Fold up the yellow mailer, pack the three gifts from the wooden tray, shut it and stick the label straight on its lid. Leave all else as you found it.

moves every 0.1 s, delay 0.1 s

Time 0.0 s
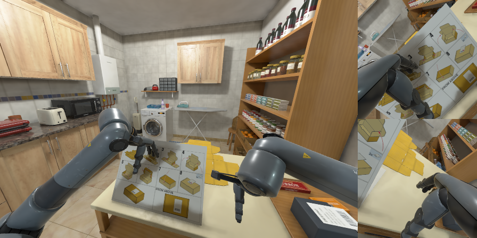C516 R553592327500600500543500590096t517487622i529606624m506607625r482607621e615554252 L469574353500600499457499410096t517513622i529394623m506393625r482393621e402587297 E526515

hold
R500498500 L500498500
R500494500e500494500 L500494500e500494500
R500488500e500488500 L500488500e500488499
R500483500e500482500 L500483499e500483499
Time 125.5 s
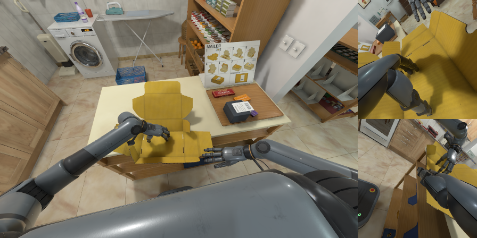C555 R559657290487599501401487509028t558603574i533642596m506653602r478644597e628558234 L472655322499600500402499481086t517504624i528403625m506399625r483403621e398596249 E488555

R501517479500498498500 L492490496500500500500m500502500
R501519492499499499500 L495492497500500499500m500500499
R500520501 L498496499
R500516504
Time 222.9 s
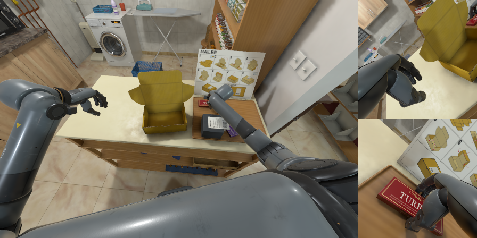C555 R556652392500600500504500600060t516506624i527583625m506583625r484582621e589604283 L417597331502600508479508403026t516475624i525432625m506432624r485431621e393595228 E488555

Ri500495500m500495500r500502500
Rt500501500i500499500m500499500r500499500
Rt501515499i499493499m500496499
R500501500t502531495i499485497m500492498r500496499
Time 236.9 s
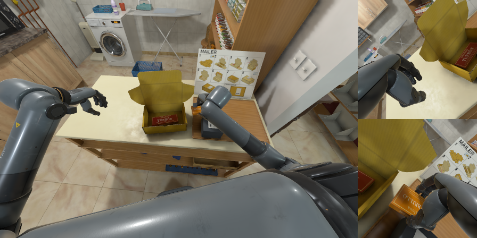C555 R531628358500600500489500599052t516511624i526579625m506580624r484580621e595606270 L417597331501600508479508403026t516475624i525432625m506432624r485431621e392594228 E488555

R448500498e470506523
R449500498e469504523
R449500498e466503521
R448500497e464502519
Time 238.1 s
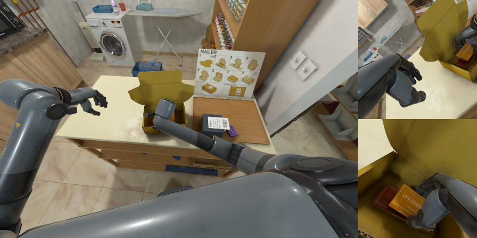C555 R481645356500600500489500599052t517512624i527579625m506580624r484580621e561611286 L417597331502600508479508403026t516475624i525432625m506432624r485431621e393595228 E488555

R501510500
R501504499
R501502499
hold
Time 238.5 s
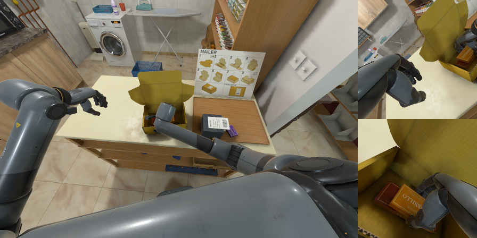C555 R481648356500600500489500599052t517512624i527579625m506580624r484580621e561611285 L417597331502600508479508403026t516475624i525432625m506432624r485431621e393595228 E488555

hold
Rt501521497i499488498m500493499r500497500
Rt500501500i500499500m500499500r500499500
Rt500499500i500501500m500501500r500501500
Rt500499500i500502500m500502500r500502500
Rt500499500i500502500m500502500r500503500
Rt500498500i500502500m500503500r500503500
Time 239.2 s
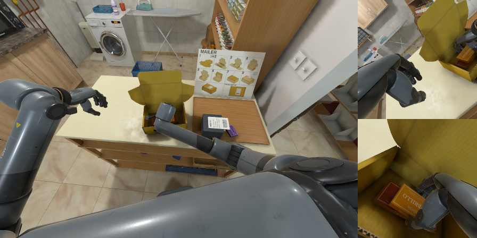C555 R481649356500600500489500599057t517509624i527582625m506582625r484582621e561611284 L417597331502600508479508403026t516475624i525432625m506432624r485431621e393595228 E488555

R500500500t500493500i501508500m500508500r499508500
Rt500493500i501510500m500509500r499509500e501498504
Rt500496500i501506500m500505500r500505500
Ri500501500
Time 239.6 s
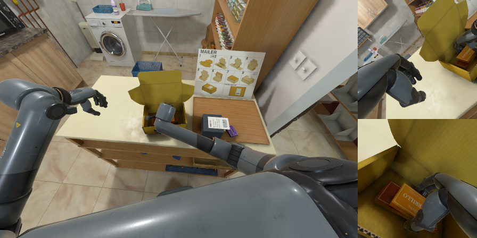C555 R481649356500600500489500599072t517502624i528591625m506590625r484590621e561611285 L417597331502600508479508403026t516475624i525432625m506432624r485431621e393595228 E488555

Rt500501500
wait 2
R501477498t500494500i501506500m500506500r499506500
R502456497t500492500i501508500m500508500r499508500
R508454497m500507500
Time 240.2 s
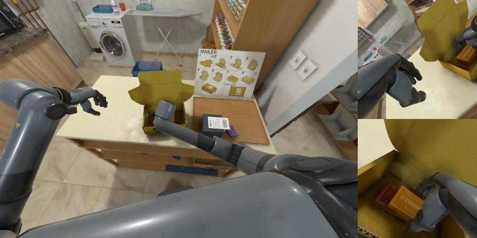C555 R481642355500600500489500599078t516499624i528594625m506594625r483594621e561611285 L417597331502600508479508403026t516475624i525432625m506432624r485431621e393595227 E488555

R517463498
R531476500
R543489502e531499493
R551496503
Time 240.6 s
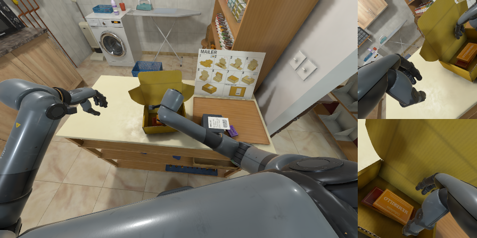C555 R491628355500600500489500599087t516495624i528599625m506598625r483598621e566610286 L417597331502600508479508403026t516475624i525432625m506432624r485431621e393595228 E488555

R554499503
R553500503
R553499503500500499500
R553499502
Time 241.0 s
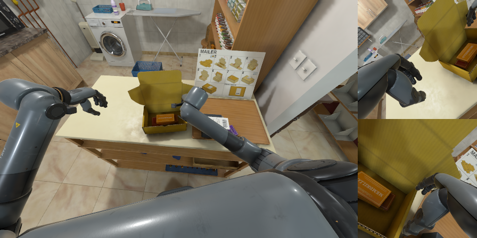C555 R514628357500600500489500599087t516495624i528599625m506599625r483598621e582609279 L417597331502600508479508403026t516475624i525432625m506432624r485431621e392595228 E488555

R553500500500499500500e535489477
R553500495500498500500
R552500490500497501500
R551500486500496501500
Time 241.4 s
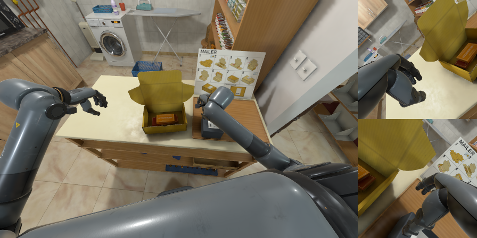C555 R538628356499600500486500599087t516495624i528599625m506599625r483598621e597605268 L417597331502600508479508403026t516475624i525432625m506432624r485431621e392595227 E488555

R551499484500496501500
R551499484499496501500
R551500484499496501500
R551500483500495502500
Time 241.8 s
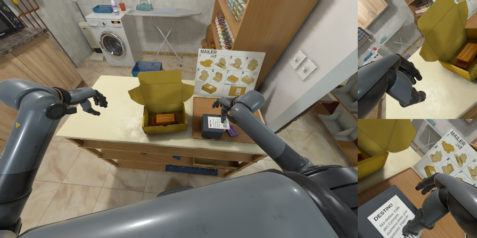C555 R560627350497600499480500598087t516495624i528599625m506599625r483598621e610597251 L417597331502600508479508403026t516475624i525432625m506432624r485431621e393595228 E488555

R550501483500495502500
R548502484499496501500
R543505486499497501500
R532513490500497501500
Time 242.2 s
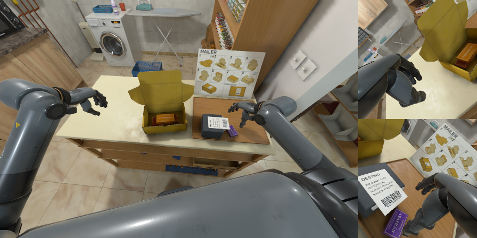C555 R582628343494600498473500596087t516495624i528599625m506599625r483598621e616588236 L417597331502600508479508403026t516475624i525432625m506432624r485431621e392595228 E488555

R519521495
R509527498
R503529499
R500519500
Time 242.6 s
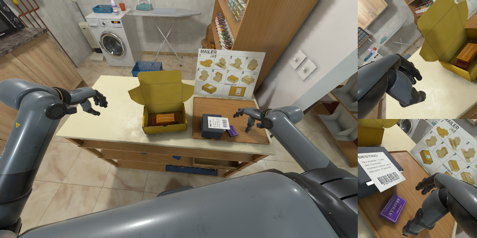C555 R589638340493600498471500596087t516495624i528599625m506599625r483598621e616587230 L417597331502600508479508403026t516475624i525432625m506432624r485431621e392595228 E488555

hold
hold
hold
hold
R495507498
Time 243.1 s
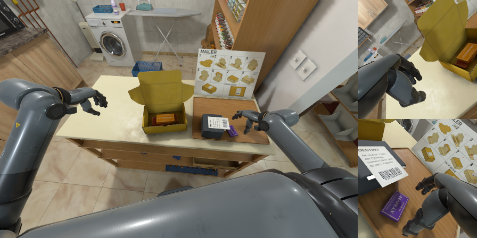C555 R589641340493600498471500596087t516495624i528599625m506599625r483598621e615589230 L417597331502600508479508403026t516475624i525432625m506432624r485431621e393595228 E488555

R491514496
R490515496
R491513497
R492512498
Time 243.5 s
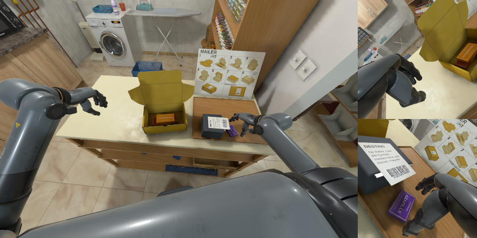C555 R586647339493600498471500596087t516495624i528599625m506599625r483598621e613591229 L417597331502600508479508403026t516475624i525432625m506432624r485431621e393595228 E488555

R494511498
R494510498
R494509498499500500500
R497505499
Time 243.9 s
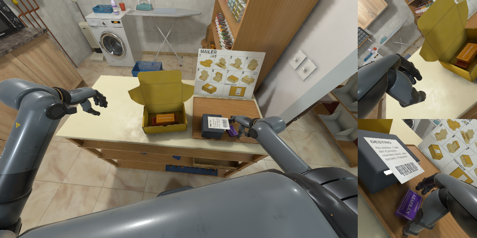C555 R583651338493600498471500596087t516495624i528599625m506599625r483598621e611593229 L417597331502600508479508403026t516475624i525432625m506432624r485431621e392595228 E488555

R499502499
hold
hold
R500500500
hold
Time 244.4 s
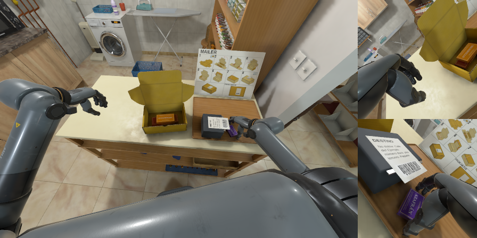C555 R582652338493600498471500596087t516495624i528599625m506599625r483598621e610594229 L417597331502600508479508403026t516475624i525432625m506432624r485431621e393595228 E488555

Rt500505500i500496500m500495500r500495500
hold
Rt500504500i500496500m500495500r500495500
Rt500504500i500496500m500495500r500495500
Rt500504500i500496500m500495500r500495500
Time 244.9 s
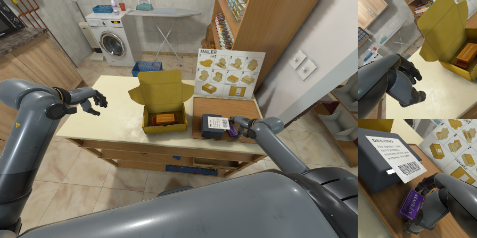C555 R582652338493600498471500596078t517500624i528594625m506594625r483593621e610594229 L417597331502600508479508403026t516475624i525432625m506432624r485431621e393595228 E488555

Rt500504500i500496500m500495500r500495500
Rt500504500i500496500m500495500r500495500
Rt500504500i500496500m500495500r500495500
Rt500499500i500496500m500499500r500495500
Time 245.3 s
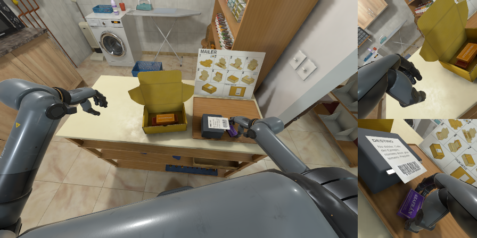C555 R582652338493600498471500596068t517504624i527589625m506589625r484586621e611594229 L417597331502600508479508403026t516475624i525432625m506432624r485431621e393595228 E488555

Rt500506500m500498500r500498500
Rt501522499i499490500m500494500
Rt502538495i499482499m500490499
Rt503540493i498479498m500488498
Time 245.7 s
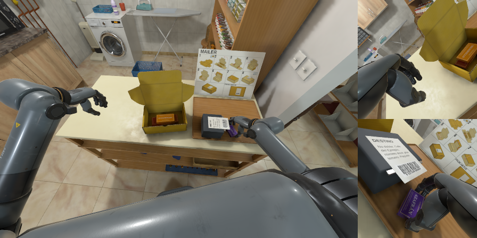C555 R582652338493600498471500596065t516507624i527588625m506588625r484583621e611594229 L417597331502600508479508403026t516475624i525432625m506432624r485431621e393595228 E488555

Rt504540492i498476498m500485498r500499500
Ri498476497r500498500
hold
Rt506539492
hold
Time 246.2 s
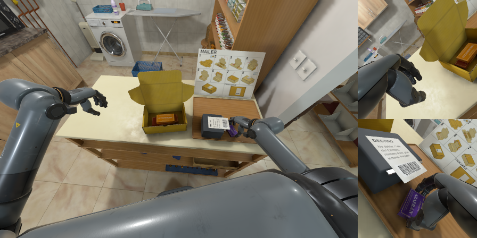C555 R582652338493600498471500596064t515508624i527588625m506589625r484582621e611594229 L417597331502600508479508403026t516475624i525432625m506432624r485431621e393595228 E488555

hold
R501498500
R504493501
R508487503
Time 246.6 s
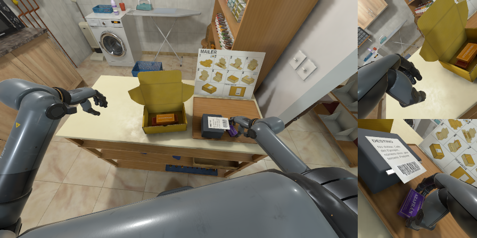C555 R583651338493600497471500596064t516508624i527588625m506589625r484582621e611593229 L417597331502600508479508403026t516475624i525432625m506432624r485431621e393594228 E488555

R511482503
R512477503
R510470503
R505464503
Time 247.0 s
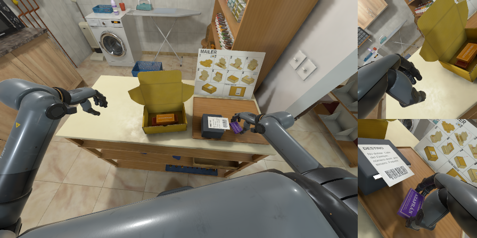C555 R587642339493600498471500596064t516508624i527588625m506589625r484582621e614590230 L417597331502600508479508403026t516475624i525432625m506432624r485431621e392595228 E488555

R494464504
R481471507500502500500
R468482511500503500500
R457492515500504500500
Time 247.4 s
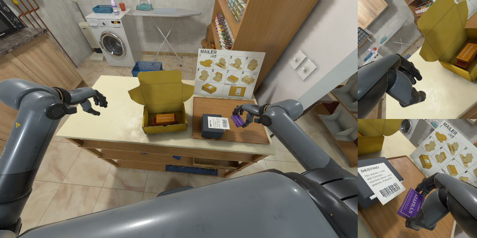C555 R582629342493600498473500596064t516508624i527588625m506589625r484582621e616587233 L417597331502600508479508403026t516475624i525432625m506432624r485431621e392595228 E488555

R452498517500505500500
R451500517500505500500
R449500517500505500500
R450500517500505501500
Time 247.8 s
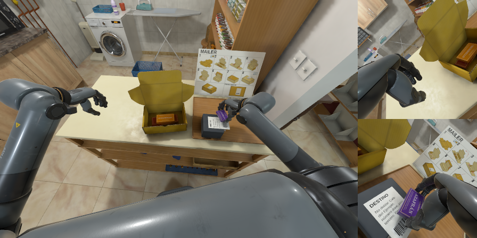C555 R561628349494600498480501598064t516508624i527588625m506589625r484582621e613594246 L417597331501600508479508403026t516475624i525432625m506432624r485431621e392594228 E488555

R450500516500504501500
R450499515500504500500
R449499512501504500500
R449500507
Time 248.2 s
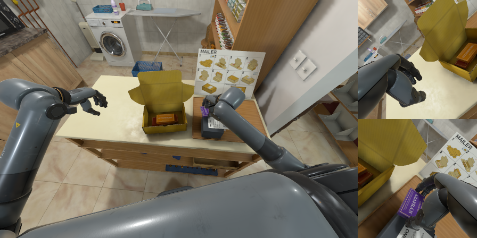C555 R539628356494600498487501599064t516508624i527588625m506589625r484582621e603602263 L417597331501600508479508403026t516475624i525432625m506432624r485431621e392594228 E488555

R447500503500501501500
R447500500
R447500498
R448500498
